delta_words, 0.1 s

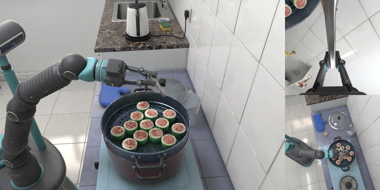R 16 376 563, 98 12 -13, 18 -61 78, 13. Camera 852, -2 61 79, 100 3 0

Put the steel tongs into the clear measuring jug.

R right 24 up 2 away 51 tipnear 3 ccw 2 tipright 2 close 13
